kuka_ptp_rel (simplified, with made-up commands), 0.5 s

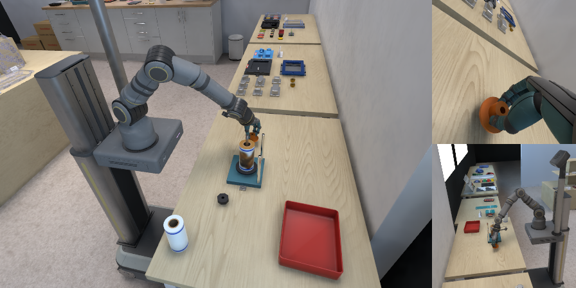R joints 17 38 33 106 27 18 -75, 501 171 52, 0 0 -100, 55 84 0, 21, tips 13 21 104, 17 55 105, 3 55 105. Torso joints 580. Base. Camera 590 -702 708, -22 75 -63, 97 23 -6

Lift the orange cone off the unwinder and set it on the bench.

PTP_REL {A1 0.39, A2 3.09, A3 0.42, A4 -0.19, A5 -0.36, A6 -2.30, A7 -1.51}
GRIP(6.7)
